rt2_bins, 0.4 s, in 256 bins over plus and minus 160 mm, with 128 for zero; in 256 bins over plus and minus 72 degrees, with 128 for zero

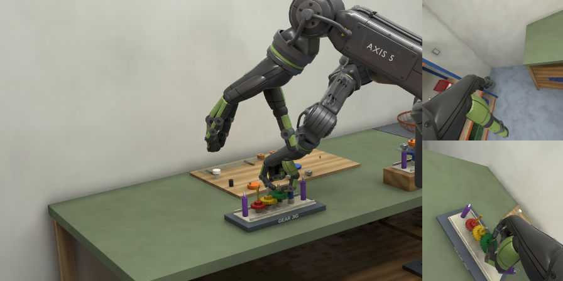R 448 -160 909, 4 -1 -100, 96 -27 4, 7, tips 18 31 107, 19 61 109, 6 45 63, -10 43 56, -22 41 51. L 312 476 1224, 0 0 -100, -100 0 0, 96, tips 15 12 123, 21 -106 124, 4 -106 125, -13 -107 122, -28 -104 102. Base. Camera 6 1472 1517, 34 -90 -26, -94 -34 -6

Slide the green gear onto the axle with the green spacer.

0 128 128 128 128 128 128 242 128 125 130 127 134 131 128 128 128 128 128 128 128 128 128 128 128 128 128 128 128 0 128 128 128 128 128 128 128 128 128 128 128 128 128 128 128 128 128 128
